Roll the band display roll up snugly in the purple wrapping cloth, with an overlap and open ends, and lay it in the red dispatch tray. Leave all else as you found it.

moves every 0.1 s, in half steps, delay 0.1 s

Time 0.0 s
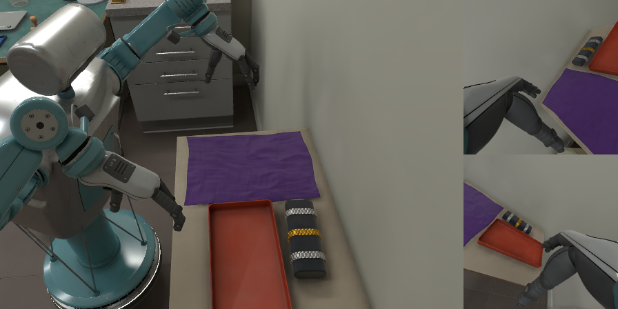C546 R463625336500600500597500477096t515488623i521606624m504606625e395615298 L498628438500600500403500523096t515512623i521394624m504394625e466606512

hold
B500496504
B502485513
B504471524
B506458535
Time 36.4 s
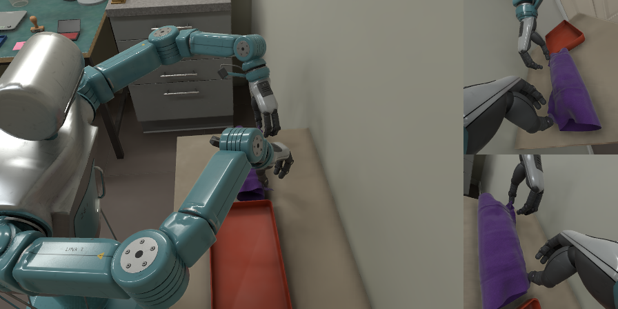C546 R523667392503600503575496566028t515525624i521569625m504568625e470625310 L521667437502600496455504589029t515475624i521431625m504432625e450633495

R500500498
hold
hold
R502494500500506500500t500497500i500503500m500503500 L500492502500496500500t500502500i500497500m500497500
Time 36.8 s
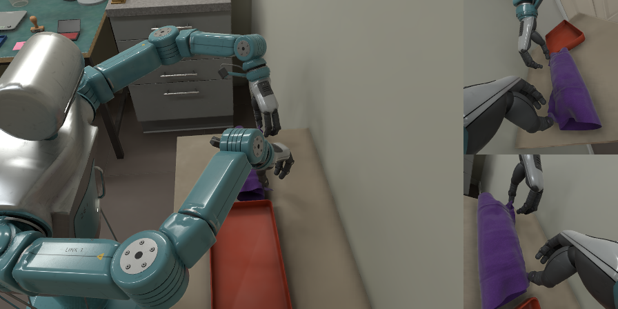C546 R523667392503600503575496566028t515525624i521569625m504568625e470625310 L521667437502600497455504589029t515475624i521431625m504432625e450633495

R502484498498512500500t500492500i500508500m500509500 L500484502502490502500t500508500i500492500m500492500
R502472496498518502500t500487500i500513500m500513500 L502472504502480502500t500513500i500487500m500487500
R502464496498524504500t500483500i500516500m500516500 L504464506504474502500t500513500i500488500m500487500
R500464500498528504500t500482500i500517500m500517500 L501462518504468502500i500492500m500492500
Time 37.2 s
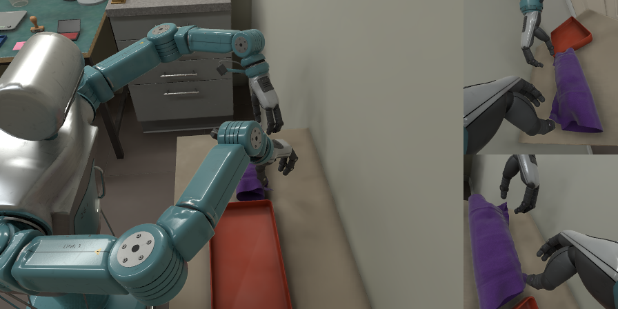C546 R524662391502600501582498558048t515515625i521579625m504579625e469622311 L521662438501600498446502584048t515484625i521421625m504421625e450631495

R498470506498528504500t500482500i500518500m500518500 L496466530504466502500
R491482515498524502500t500484499i500515499m500516500 L490476549502464500500t500502500e468478528
R486492523500520500500i500509499 L485486563500464500500e459488537
R482498529500516500500i500504500 L483492571500466500500e455492539
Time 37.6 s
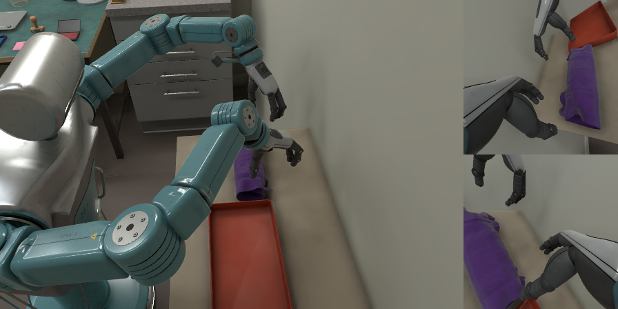C546 R523657393500600500591500541092t515493624i521600625m504601625e468617316 L520656446500600500426500568059t515490624i521416625m504416625e445626498

R480500531500514500500 L481492573500466500500
R480502531500514500500 L481492575500466500500
R480502531500514500500 L481494575500466500500
R482502531500516500500 L483496569500468500500
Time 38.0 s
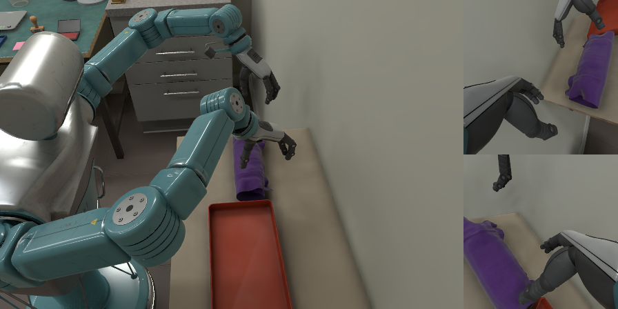C546 R518657399500600500595500531096t515491624i521603625m504603625e468614322 L516655462500600500412500547060t515491624i521416625m504416625e436625507

R480502531500516500500 L486496559500472500500
R480500531500514500500 L491496539500480502500
R480500529500514500500e491484537 L494498524502490502500
R482502529500516500500 L497498510502496500500
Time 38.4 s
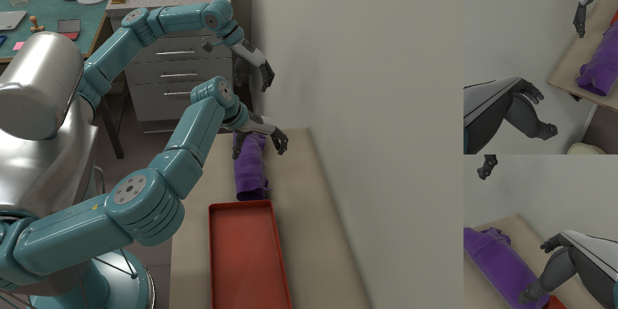C546 R514657406500600500598500520096t515491624i521603625m504603625e467612330 L513654472500600499405500530060t515491624i521416625m504416625e429626511

R482502529500516500500
R482502529500514500500
R482502527500512500500e498506532
R486502521500508500500e500510524
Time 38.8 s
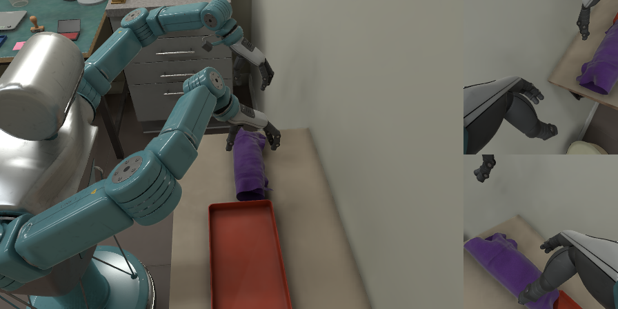C546 R510658412500600500600500509096t515491624i521603625m504603625e465610338 L513654473500600500404500529060t515491624i521416625m504416625e428627512

R491502513500506500500e503512516
Re501506508
hold
hold
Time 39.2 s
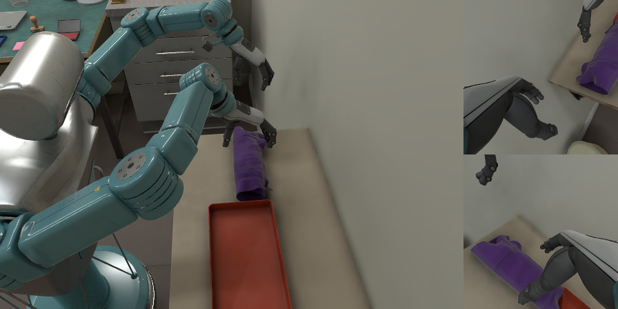C546 R509658414500600500600500505096t515491624i521603625m504603625e465612341 L513654473500600500404500529060t515491624i521416625m504416625e428626512

hold
R500506500e506512496
R500516500e508520499
R498532498500502500500e514530499
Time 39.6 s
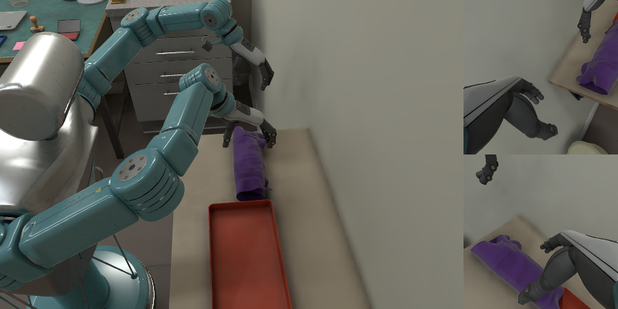C546 R509659414500600500600500505096t515491624i521603625m504603625e466613341 L513654473500600500404500529060t515491624i521416625m504416625e428627512

R496542498e514532497
R498550498e514536495
R498548498e514540495
R498544500e512536499
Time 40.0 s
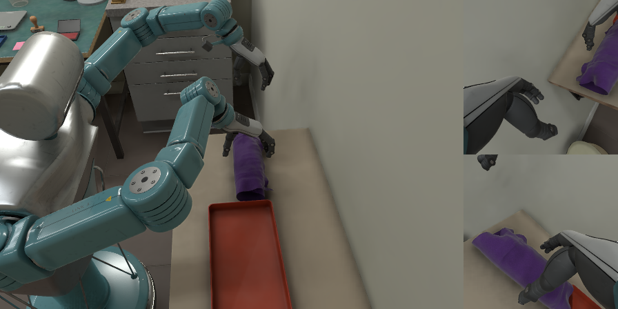C546 R508668414500600500600500505096t515491624i521603625m504603625e469619340 L513654473500600500404500529060t515491624i521416625m504416625e428626512

R500534500500502500500
R500522500
R500512500
R500506500
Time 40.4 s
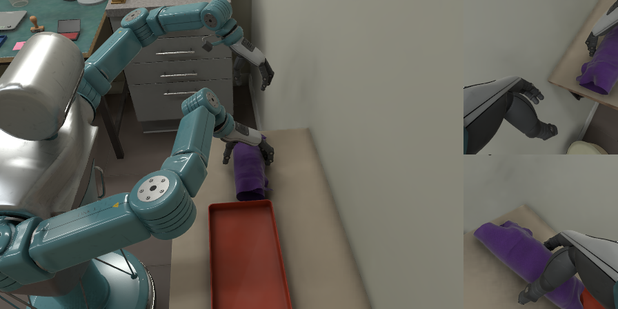C546 R508674414500600500600500504096t515491624i521603625m504603625e470624340 L513654473500600500404500529060t515491624i521416625m504416625e428627512

hold
hold
Rt500506501i500498500m500497500
Rt500508501i500496500m500495500
Ri500495500m500495500
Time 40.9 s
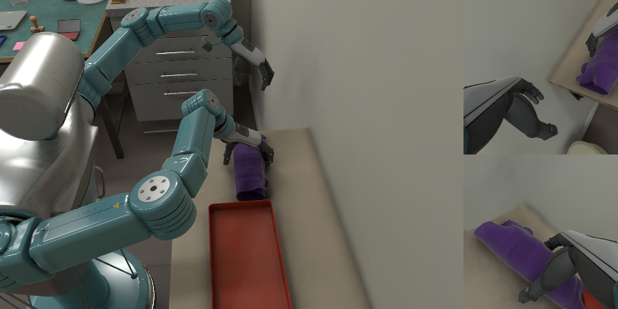C546 R508675414500600500600500504092t515494624i521601626m504601625e470625340 L513654473500600500404500529060t515491624i521416625m504416625e428627512

Rt500504500i500496500m500495500
Rt500504500i500495500m500495500
Rt500504500i500496500m500495500
Rt500504500i500496500m500495500
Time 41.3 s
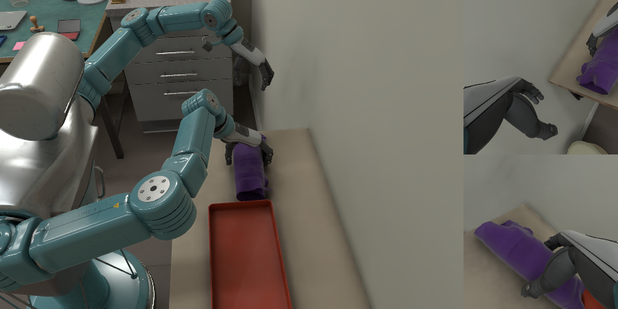C546 R508675414500600500600500504079t515500625i521594626m504595625e470625340 L513654473500600500404500529060t515491624i521416625m504416625e428627512

Rt500504500i500496500m500495500
Rt500504500i500496500m500495500
Rt500504500i500496500m500495500
Ri500495500m500495500
Rt500499500i500495500
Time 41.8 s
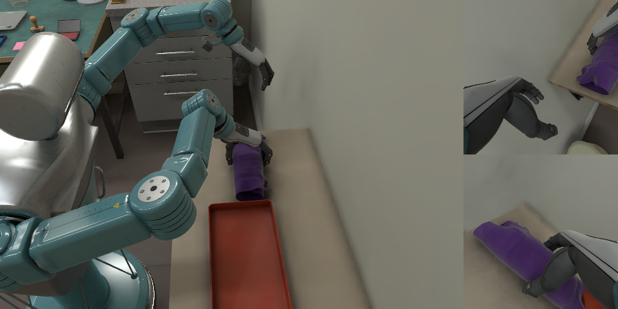C546 R508675414500600500600500504072t515503624i521591625m504590625e470625340 L513654473500600500404500529060t515491624i521416625m504416625e428627512

Ri500495500m500495500
Rt500501500i500495500m500495500
Rt500501500i500495500m500495500
Ri500495500m500495500
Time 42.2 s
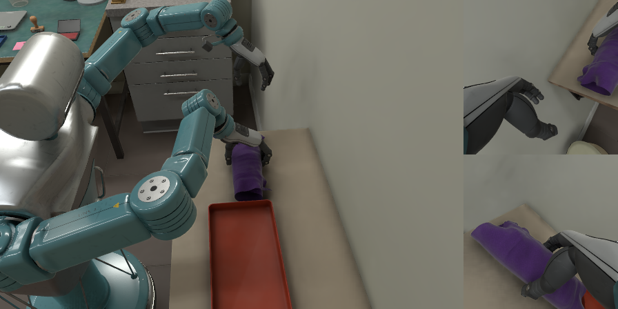C546 R508675414500600500600500504072t515500624i521587625m504587626e470625340 L513654473500600500404500529060t515491624i521416625m504416625e428627512

Ri500495500
Ri500495500m500495499
Ri500495500m500495499
Ri500495500m500495500
Rt500503501i500495500m500499500
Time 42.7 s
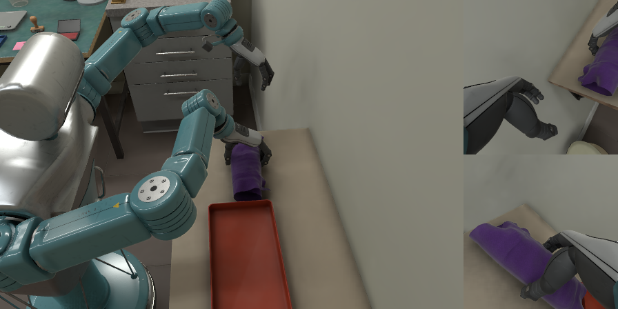C546 R508675414500600500600500504072t515497624i521584625m504585625e470625340 L513654473500600500404500529060t515491624i521416625m504416625e428627512

Ri500499500
Rt500514501i500494500m500497499
Rt501525500i500487499m500493499
Rt501532499i500482498m500490498
R500494500
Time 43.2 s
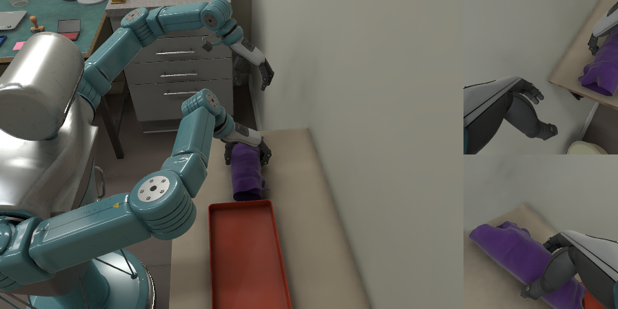C546 R508674414500600500600500504071t515499624i521585625m504585625e470625340 L513654473500600500404500529060t515491624i521416625m504416625e428626512

R500486500
R500470500
R500452500
R500438500
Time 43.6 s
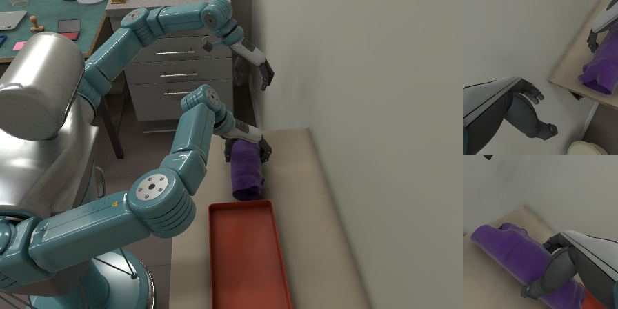C546 R508670414500600500600500504071t515499624i521584625m504585625e470623340 L513654473500600500404500529060t515491624i521416625m504416625e428627512

R500434500
R500446500t502531499
R500466500
R500484500i499481498
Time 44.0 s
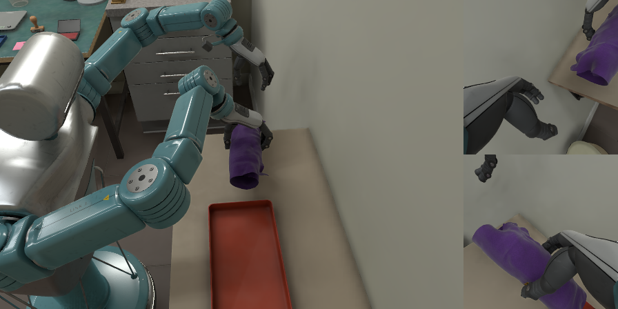C546 R508659414500600500600500504071t514499624i522585625m504585625e468618341 L513654473500600500404500529060t515491624i521416625m504416625e428626512

hold
hold
hold
hold
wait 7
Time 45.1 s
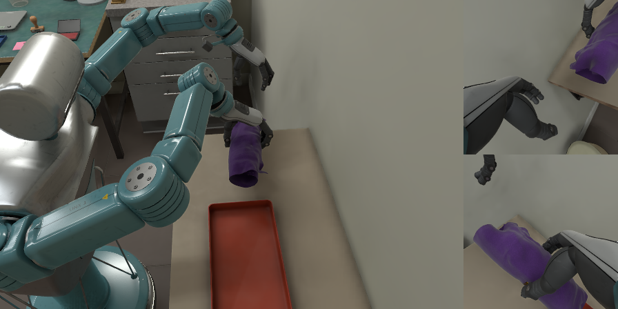C546 R508658414500600500600500504071t514499624i521585625m504585625e468617341 L513654473500600500404500529060t515491624i521416625m504416625e428627512

hold
hold
hold
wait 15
R499498486
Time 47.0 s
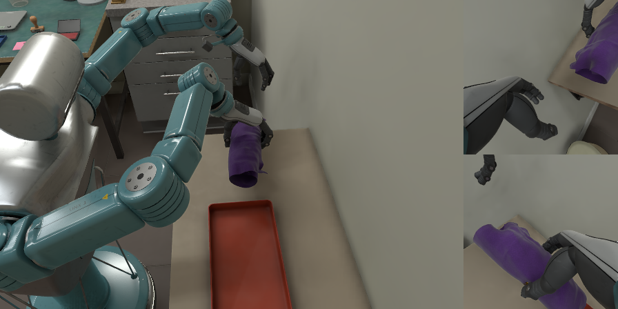C546 R508658414500600500600500504071t515499624i521585625m504585625e468617341 L513654473500600500404500529060t515491624i521416625m504416625e428627512

R498498466
R498498440500498500500
R498498420
R497498406
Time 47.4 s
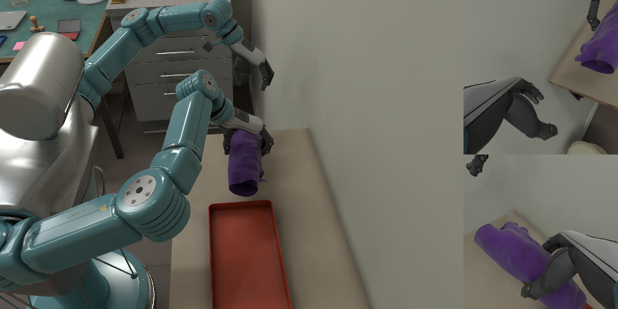C546 R508658405501600500600499504071t515499624i521585625m504585625e469616334 L513654473500600500404500529060t515491624i521416625m504416625e428627512

R497498400500498502500
R497498398
R495498397
R495498397498498500500
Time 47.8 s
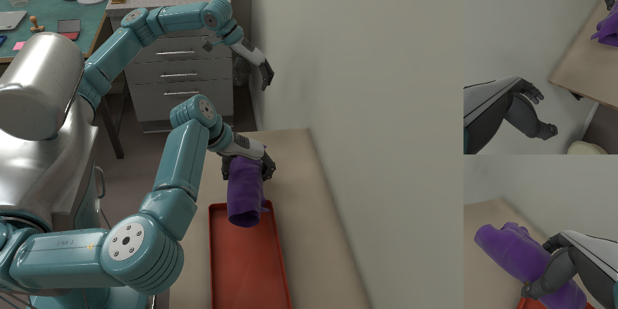C546 R507658384500600501600500506071t515499624i521585625m504585625e468617313 L513654473500600500404500529060t515491624i521416625m504416625e428627512

R497498398
R497498398
R497498398
R497500402500498502500
